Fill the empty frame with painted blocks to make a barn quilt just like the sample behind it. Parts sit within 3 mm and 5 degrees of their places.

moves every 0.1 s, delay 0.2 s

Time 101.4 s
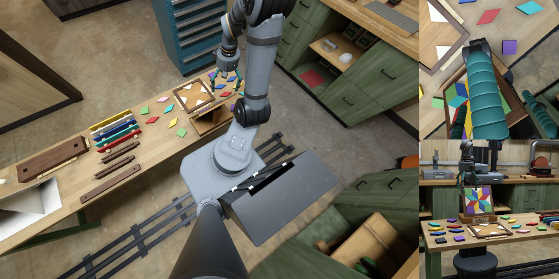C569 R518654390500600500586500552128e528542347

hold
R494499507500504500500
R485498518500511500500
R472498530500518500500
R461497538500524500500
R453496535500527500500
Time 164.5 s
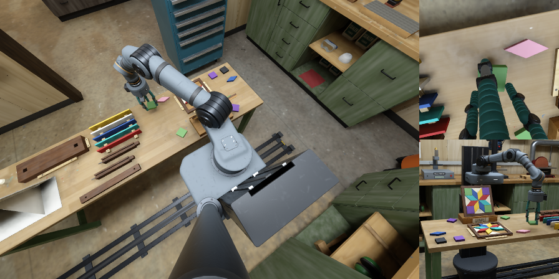C569 R407694392499600501543499590064e447589362

R559500514499496499500
R559500515499496499500
R559500515499496499500
R558500514499496499500
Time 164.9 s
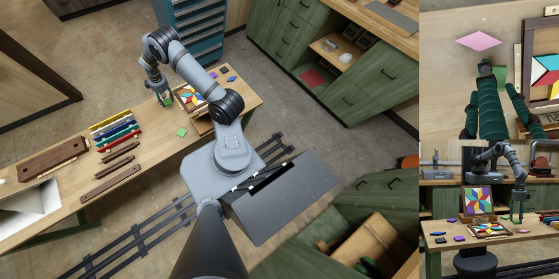C569 R433694398499600501537500593064e465580369

R559500514500496499500
R559500514500496499500
R559500515499496499500
R558500515499496500500
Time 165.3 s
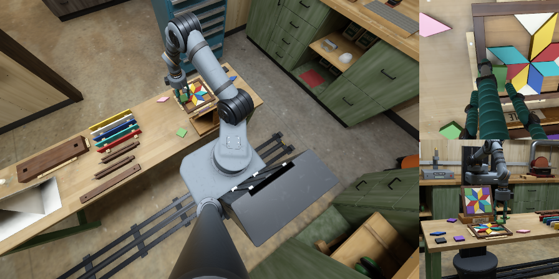C569 R460694404500600501530500595064e482575374

R558501514500496499500
R550502513500496499500
R541504510500497499500
R528507507
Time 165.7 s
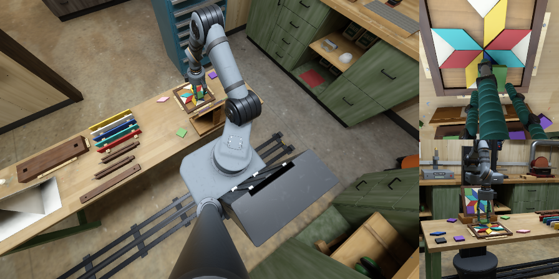C569 R484694410500600500524500597064e499573379

R515507504500499500500
R507504502
hold
hold
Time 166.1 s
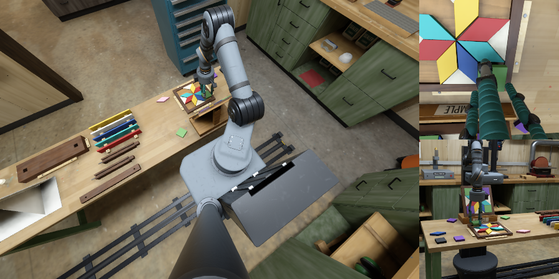C569 R493697412500600500522500598064e505575382

hold
R500501500
R500503499
R500505499
R500506500
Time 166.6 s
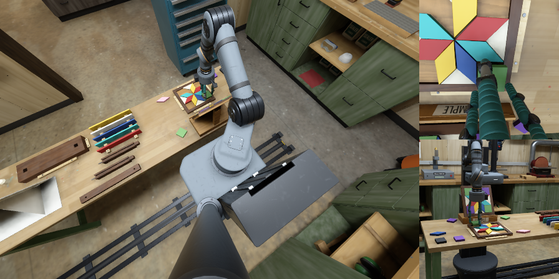C569 R493697412500600500522500597064e505575382

R499504501501500500500
R498502501
R498501500
R498501500
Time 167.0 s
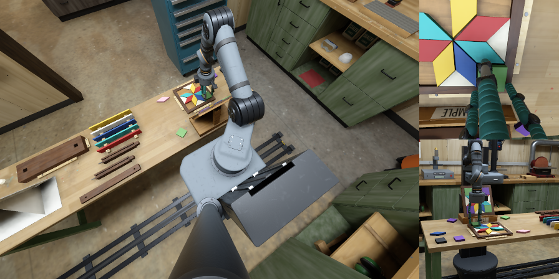C569 R493699412500600500522500597064e504577382

R499502501
R499503501
R500503500
R500502500
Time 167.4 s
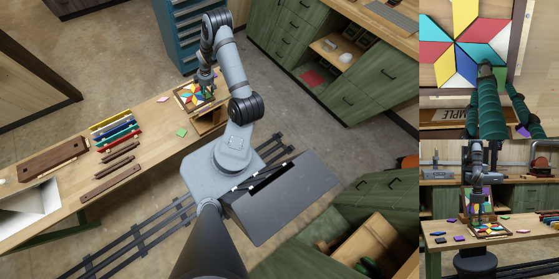C569 R492700413500600500522500597064e504577383

R501501500
hold
hold
hold
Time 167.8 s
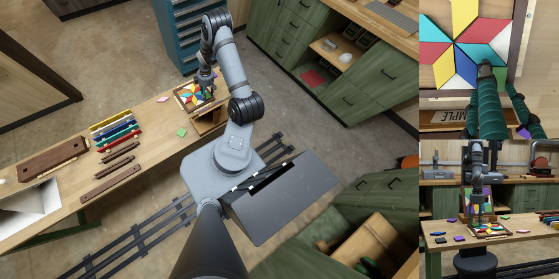C569 R492701413500600500522500597064e504578383

R500500500500500500510
R500500500500500500508
hold
hold
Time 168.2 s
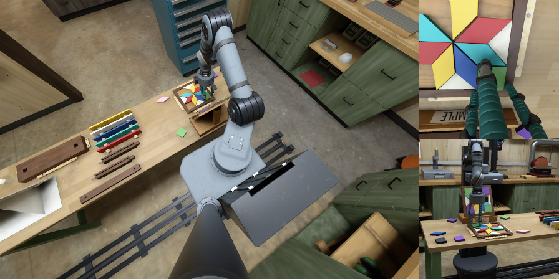C569 R492701413500600500522500597071e504578383

hold
hold
R500494500
R501489501500500500506
R509488508500498500500
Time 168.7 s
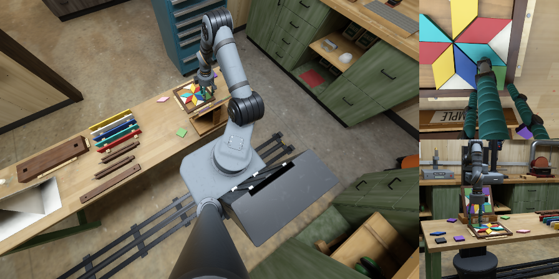C569 R492700412500600500522500597072e504577383

R520491516499497500500
R533494526499495500500
R544497531500494500500
R551499528500494500500
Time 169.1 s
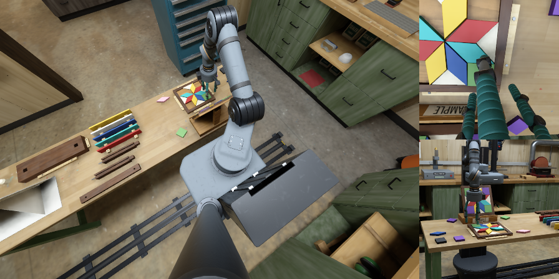C569 R501696419500600500517500598078e511576384

R552500520500493500500
R554500506501493500500e540504498
R553500491501493500500
R546499472501493500500
